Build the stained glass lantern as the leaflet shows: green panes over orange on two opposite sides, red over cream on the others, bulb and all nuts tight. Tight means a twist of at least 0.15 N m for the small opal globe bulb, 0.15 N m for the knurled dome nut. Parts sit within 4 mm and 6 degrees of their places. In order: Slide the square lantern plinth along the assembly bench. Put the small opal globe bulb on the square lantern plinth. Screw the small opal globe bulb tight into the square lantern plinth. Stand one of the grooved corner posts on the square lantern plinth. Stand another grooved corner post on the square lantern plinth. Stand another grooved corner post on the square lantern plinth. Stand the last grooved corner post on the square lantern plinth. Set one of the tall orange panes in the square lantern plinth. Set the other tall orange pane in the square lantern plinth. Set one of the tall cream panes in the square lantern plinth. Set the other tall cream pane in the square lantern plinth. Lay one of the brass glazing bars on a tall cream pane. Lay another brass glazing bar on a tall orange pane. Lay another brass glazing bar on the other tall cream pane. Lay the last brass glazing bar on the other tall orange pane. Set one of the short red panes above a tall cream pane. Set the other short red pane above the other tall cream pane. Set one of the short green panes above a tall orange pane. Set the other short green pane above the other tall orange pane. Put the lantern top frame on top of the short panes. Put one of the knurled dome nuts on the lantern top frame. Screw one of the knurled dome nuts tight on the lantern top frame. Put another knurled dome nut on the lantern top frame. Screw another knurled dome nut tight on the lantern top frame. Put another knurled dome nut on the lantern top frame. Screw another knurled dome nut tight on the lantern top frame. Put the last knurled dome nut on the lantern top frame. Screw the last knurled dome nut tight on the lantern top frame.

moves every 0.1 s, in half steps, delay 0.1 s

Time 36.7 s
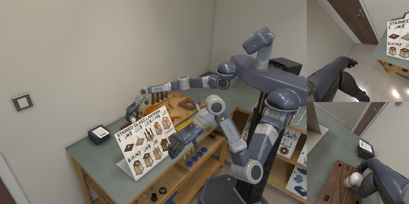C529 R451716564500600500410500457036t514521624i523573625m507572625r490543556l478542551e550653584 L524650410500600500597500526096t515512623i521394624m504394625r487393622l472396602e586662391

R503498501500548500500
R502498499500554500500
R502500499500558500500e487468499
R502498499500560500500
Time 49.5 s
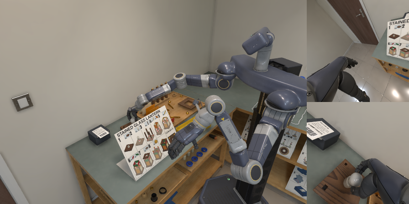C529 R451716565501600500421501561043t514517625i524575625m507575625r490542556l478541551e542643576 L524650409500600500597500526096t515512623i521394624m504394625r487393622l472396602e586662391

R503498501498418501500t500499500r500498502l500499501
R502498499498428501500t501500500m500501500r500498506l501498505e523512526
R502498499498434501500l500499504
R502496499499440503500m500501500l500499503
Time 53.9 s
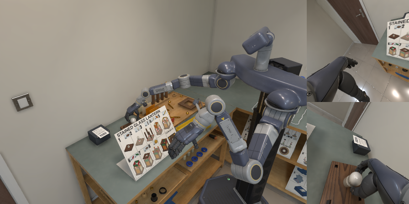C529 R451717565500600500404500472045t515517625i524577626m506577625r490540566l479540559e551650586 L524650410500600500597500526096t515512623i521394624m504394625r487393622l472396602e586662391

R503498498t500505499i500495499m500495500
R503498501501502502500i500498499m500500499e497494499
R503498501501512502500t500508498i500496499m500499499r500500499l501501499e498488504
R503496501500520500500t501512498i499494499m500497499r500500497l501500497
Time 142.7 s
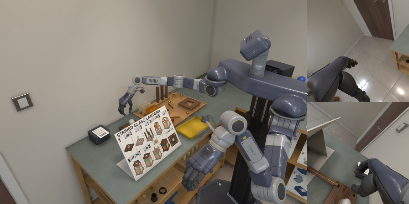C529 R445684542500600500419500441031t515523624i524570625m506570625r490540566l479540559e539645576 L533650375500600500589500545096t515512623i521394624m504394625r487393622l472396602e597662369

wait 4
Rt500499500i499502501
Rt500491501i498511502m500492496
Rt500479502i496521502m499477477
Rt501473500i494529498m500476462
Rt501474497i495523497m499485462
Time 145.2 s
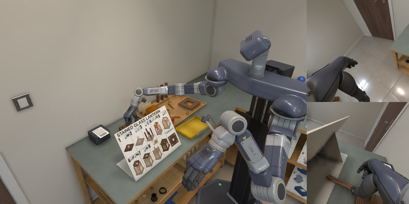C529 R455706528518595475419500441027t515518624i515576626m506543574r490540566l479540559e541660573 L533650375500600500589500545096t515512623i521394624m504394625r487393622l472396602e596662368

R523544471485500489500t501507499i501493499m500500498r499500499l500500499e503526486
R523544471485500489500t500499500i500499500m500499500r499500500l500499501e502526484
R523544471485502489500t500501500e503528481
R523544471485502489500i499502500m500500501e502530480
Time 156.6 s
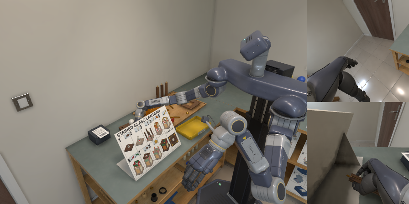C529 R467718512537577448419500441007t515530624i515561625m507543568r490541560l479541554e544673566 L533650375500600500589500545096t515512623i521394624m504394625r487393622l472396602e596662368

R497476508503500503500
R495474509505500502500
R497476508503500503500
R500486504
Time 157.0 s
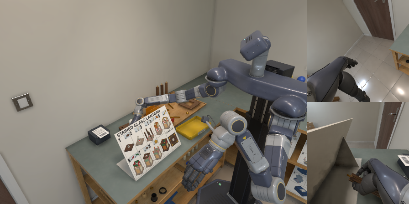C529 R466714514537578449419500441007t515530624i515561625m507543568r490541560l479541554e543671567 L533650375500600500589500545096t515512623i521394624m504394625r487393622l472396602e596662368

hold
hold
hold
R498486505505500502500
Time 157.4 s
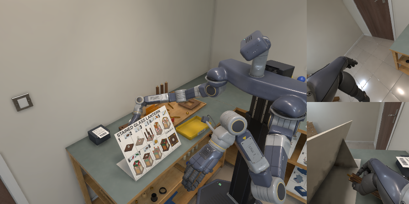C529 R465712515536579450419499441007t515530624i515561625m507543568r490541560l479541554e543670568 L533650375500600500589500545096t515512623i521394624m504394625r487393622l472396602e596662368

R496474510509500505500
R495470513511500506500e495474513
R495472513511500506500e495474513
R492472512512500508500
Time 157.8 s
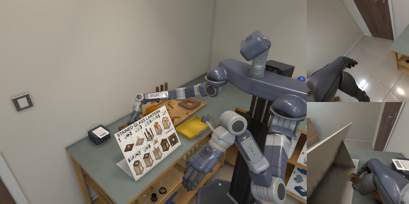C529 R463707517533583455419500441007t515530624i515561625m507543568r490541560l479541554e543667570 L533650375500600500589500545096t515512623i521394624m504394625r487393622l472396602e596662369

R491474515513500510500
R491476515513500510500
R490476517513500510500
R490478517513500510500
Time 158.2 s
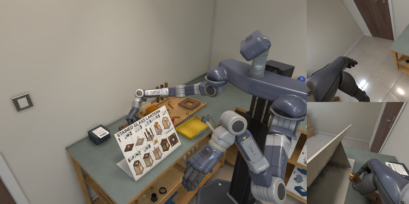C529 R460702521527589463419500441007t515530624i515561625m507543568r490541560l479541554e542663572 L533650375500600500589500545096t515512623i521394624m504394625r487393622l472396602e596662368

R490478517515500509500
R490480517515500511500
R490480517515500511500
R489482520515500509500
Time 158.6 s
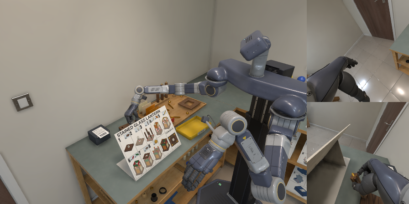C529 R457698526520594473419500441007t515530624i515561625m507543568r490541560l479541554e542659574 L533650375500600500589500545096t515512623i521394624m504394625r487393622l472396602e596662368

R489484520513500510500e496480506
R489486520513500510500e496480506
R489486520513500510500e495482504
R487488521513500510500
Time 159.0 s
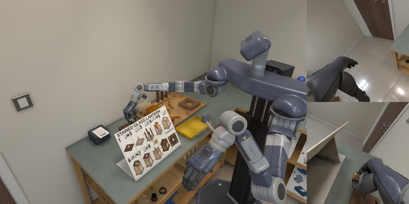C529 R454696530514597482419500441007t515530624i515561625m507543568r490541560l479541554e541655575 L533650375500600500589500545096t515512623i521394624m504394625r487393622l472396602e596662369

R488490522512500508500
R488490522512500508500
R488490522512500508500
R489492520509500507500
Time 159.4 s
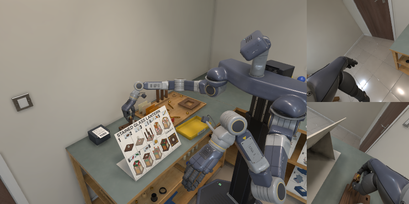C529 R450694536506599492419500441007t515530624i515561625m507543568r490541560l479541554e541652576 L533650375500600500589500545096t515512623i521394624m504394625r487393622l472396602e597662369

R490494517509500507500
R490494517509500507500
R489492515509500507500
R494486511
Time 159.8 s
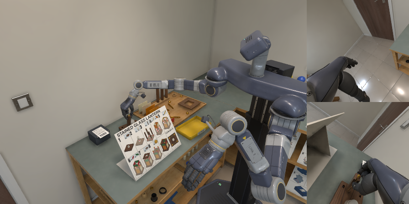C529 R447693540501600499419500441007t515530624i515561625m507543568r490541560l479541554e541651576 L533650375500600500589500545096t515512623i521394624m504394625r487393622l472396602e597662369

R498484505
R501488502
hold
hold
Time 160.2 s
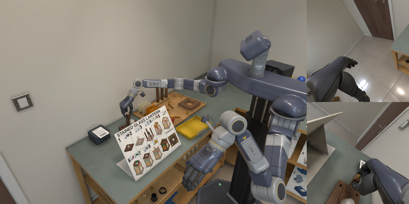C529 R446691542500600500419501441007t515530624i515561625m507543568r490541560l479541554e540649576 L533650375500600500589500545096t515512623i521394624m504394625r487393622l472396602e597662369

hold
hold
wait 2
R497496503498508501500
R492496506496518502500
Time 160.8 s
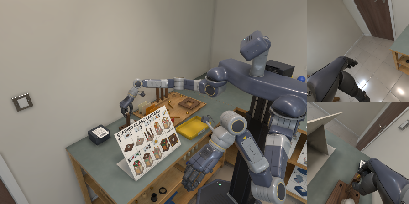C529 R446691542500600500419500441007t515530624i515561625m507543568r490541560l479541554e540649576 L533650375500600500589500545096t515512623i521394624m504394625r487393622l472396602e597662369

R492496508496520502500e502492504
R492494508496520502500
R489494511496524502500
R488494512497526503500t501505499i500497499
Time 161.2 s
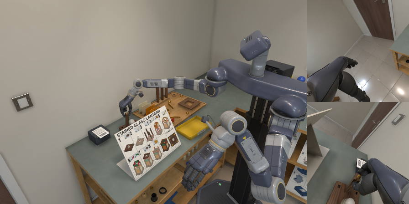C529 R443690543500600497412498453007t515530624i515561625m507543568r490541560l479541554e540648577 L533650375500600500589500545096t515512623i521394624m504394625r487393622l472396602e596662369

R488496512495528504500
R489496511494528502500
R489496511494526502500
R488494512496526502500
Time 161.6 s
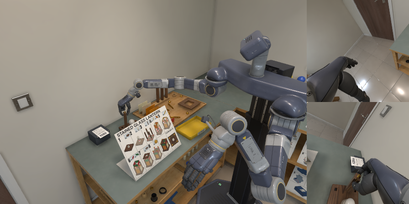C529 R440690546497600494404496473007t516530624i515562625m507543568r490541560l479541554e541648577 L533650375500600500589500545096t515512623i521394624m504394625r487393622l472396602e596662368

R488496514496528502500
R490496513494528502500e498490501
R493496514494526502500
R494496516496526502500
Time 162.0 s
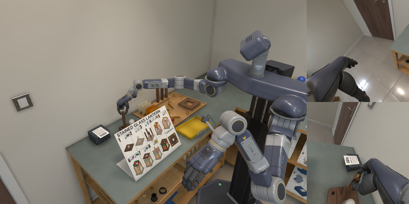C529 R436689548494599491400494494007t516530624i515562625m507543568r490541560l479541554e541647577 L533650375500600500589500545096t515512623i521394624m504394625r487393622l472396602e596662368

R491496515496528502500
R490496513494528502500
R493498514494528502500
R495500515496526502500
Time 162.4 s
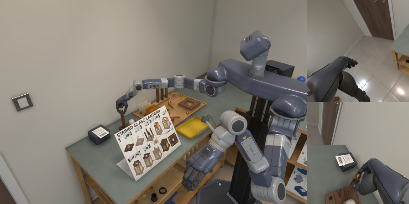C529 R434689552491599488401493515007t516530624i515562625m507543568r490541560l479541554e540646577 L533650375500600500589500545096t515512623i521394624m504394625r487393622l472396602e596662368

R495500515496526502500
R494498516494528502500e491492495
R494498516494528502500
R496498517496526502500
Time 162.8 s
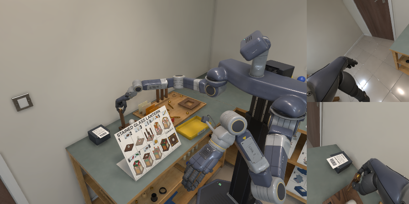C529 R432689555487598486407493535007t516530624i515562625m507543568r490541560l479541554e539645576 L533650375500600500589500545096t515512623i521394624m504394625r487393622l472396602e596662368

R498500516496526502500
R498500516494528502500
R498502516494528502500
R498500516496526502500
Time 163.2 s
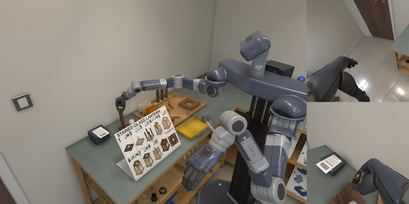C529 R430690559483598486416494554007t516530624i515562625m507543568r490541560l479541554e537645575 L533650375500600500589500545096t515512623i521394624m504394625r487393622l472396602e596662368

R499500518496526502500
R499500518494528502500e487492490
R500502515496524502500
R499500513496522502500
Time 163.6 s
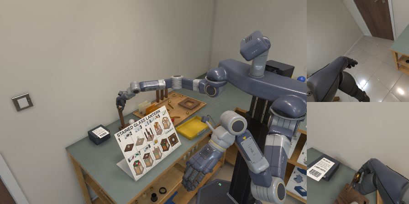C529 R429691563479597486429495571007t516530624i515562625m507543568r490541560l479541554e535645573 L533650375500600500589500545096t515512623i521394624m504394625r487393622l472396602e596662368

R501500513496522502500
R502500510496518502500
R502500506498510501500
R503498501500504500500
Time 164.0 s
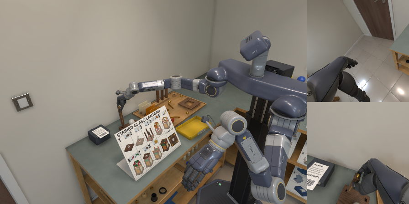C529 R428691566476596486442497581007t516530624i515562625m507543568r490541560l479541554e533645572 L533650375500600500589500545096t515512623i521394624m504394625r487393622l472396602e596662368

hold
hold
hold
hold
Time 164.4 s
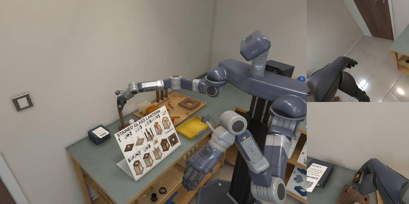C529 R428691566476596487443497582007t516530624i515562625m507543568r490541560l479541554e533645571 L533650375500600500589500545096t515512623i521394624m504394625r487393622l472396602e596662368

R504496498
hold
hold
hold
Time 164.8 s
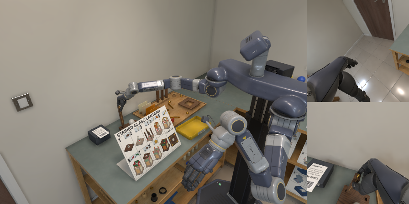C529 R428691566476596487443497582007t516530624i515562625m507543568r490541560l479541554e533645571 L533650375500600500589500545096t515512623i521394624m504394625r487393622l472396602e596662368

hold
hold
hold
R501498497
R498500496
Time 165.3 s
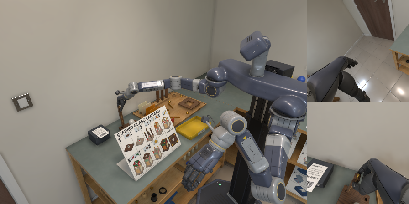C529 R428691566476596487443497582007t516530624i515562625m507543568r490541560l479541554e533645571 L533650375500600500589500545096t515512623i521394624m504394625r487393622l472396602e596662368

R496502495
R496502495
R496502495
R497502497
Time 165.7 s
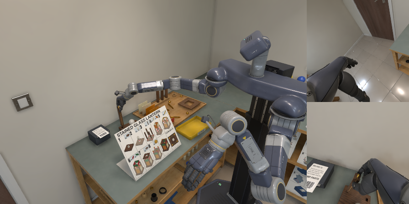C529 R427692566476596487443497582007t516530624i515562625m507543568r490541560l479541554e532645570 L533650375500600500589500545096t515512623i521394624m504394625r487393622l472396602e596662368

hold
hold
hold
hold
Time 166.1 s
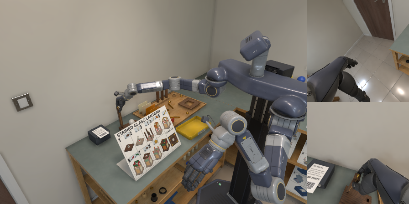C529 R426693565476596487443497582007t516530624i515562625m507543568r490541560l479541554e531645569 L533650375500600500589500545096t515512623i521394624m504394625r487393622l472396602e596662368

hold
hold
R504498498
R503500497
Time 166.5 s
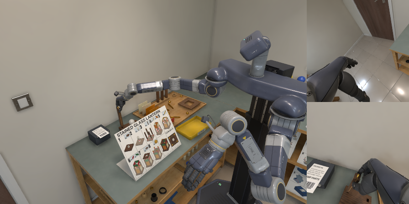C529 R426693565476596487443497582007t516530624i515562625m507543568r490541560l479541554e531645569 L533650375500600500589500545096t515512623i521394624m504394625r487393622l472396602e596662368

R504502498
R502502499
R502502499
R504502498
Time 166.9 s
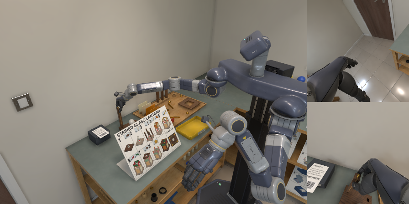C529 R426693565476596487443497582007t516530624i515562625m507543568r490541560l479541554e531646569 L533650375500600500589500545096t515512623i521394624m504394625r487393622l472396602e596662368

hold
R504500500
hold
hold
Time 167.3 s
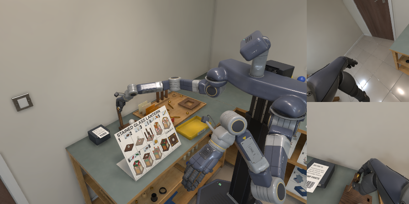C529 R426694565476596487443497582007t516530624i515562625m507543568r490541560l479541554e532646569 L533650375500600500589500545096t515512623i521394624m504394625r487393622l472396602e596662368

R502498499
Rt499504499i501496499
hold
hold
hold
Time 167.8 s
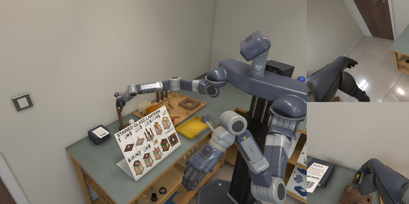C529 R426695565476596487443497582007t515530624i516562625m507543568r490541560l479541554e531646569 L533650375500600500589500545096t515512623i521394624m504394625r487393622l472396602e596662368

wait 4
R506498500
R509500501
R510502502
R510504502
R509504501
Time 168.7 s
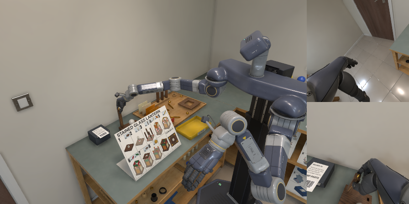C529 R427695566476596487443497582007t515530624i516562625m507543568r490541560l479541554e532647570 L533650375500600500589500545096t515512623i521394624m504394625r487393622l472396602e596662368

R506504500t501504499
R504504500
R504504500
R504504500
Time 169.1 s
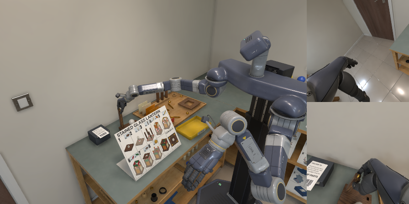C529 R428696566476596487443497582007t515530624i516562625m507543568r490541560l479541554e533648570 L533650375500600500589500545096t515512623i521394624m504394625r487393622l472396602e596662368

R504504498
hold
hold
hold
hold
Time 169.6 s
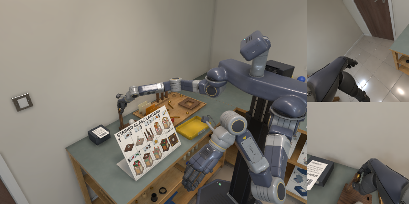C529 R428698566476596487443497582008t515529624i516562626m507543568r490541560l479541554e533648570 L533650375500600500589500545096t515512623i521394624m504394625r487393622l472396602e596662368

hold
Rt500502500i500498500
Rt500499500i500499500
Rt500498500i500501500
Rt500497500i500503500
Rt500497500i500505500
R502494499t500494500i500508500m500500502r500500501l500500501
R504480500r500499503l500500502
R504464500i499504500m500500504r500499504l500500503e497478503
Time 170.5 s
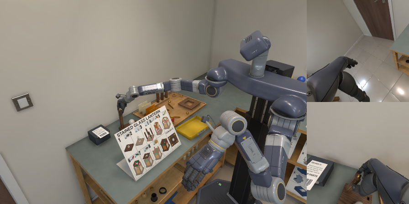C529 R428698566476596487443497582014t515526624i516567626m507543569r491541561l479541555e533648570 L533650375500600500589500545096t515512623i521394624m504394625r487393622l472396602e596662368

R504456498503500497500m500500504r500499503
R504456498505500491500r500500502l500500502
R501460497510500483500r499500502
R498464496513500475500l500499501
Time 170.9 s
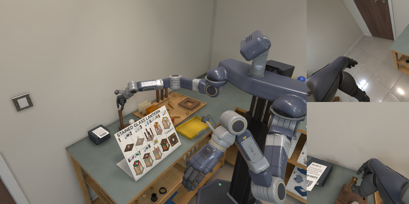C529 R428689566480597489443497582020t515522624i515571626m507543573r491540565l479540558e532643570 L533650375500600500589500545096t515512623i521394624m504394625r487393622l472396602e596662368

R498470496512500476500m499500501
R499476498511500480500l500499501
R502484499509500485500
R504488498505500491500
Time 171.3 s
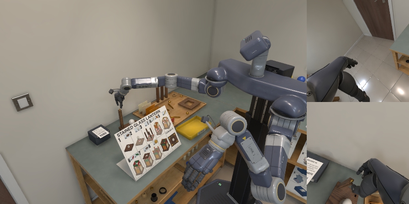C529 R428683566497600498443500582020t515522624i515571626m506543574r490540566l478539559e524636562 L533650374500600500589500545096t515512623i521394624m504394625r487393622l472396602e596662368

hold
hold
hold
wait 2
Rt500496501i500505501m500500504
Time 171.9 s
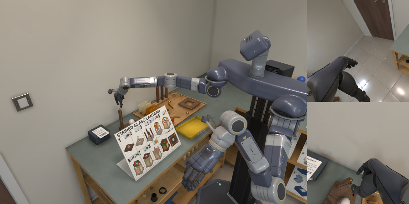C529 R428682566500600500443500582020t515522624i515571626m506543574r490540566l478539559e523635559 L533650375500600500589500545096t515512623i521394624m504394625r487393622l472396602e596662368

Rt500486502i502515502m499505523
Rt500475501i505525501m499528544
Rt500473499i505526498m500552544
Rt500479496i503519496m501552526
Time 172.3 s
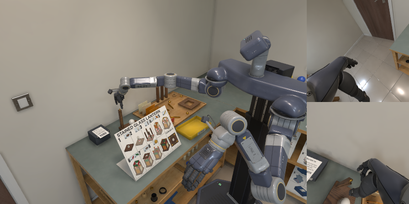C529 R428683566500600500443500582056t515503626i519592628m505557610r490540566l478539559e523635559 L533650375500600500589500545096t515512623i521394624m504394625r487393622l472396602e596662368

Rt500489497i504509497m501536507
Rm501518500
Ri503503499
R506496498
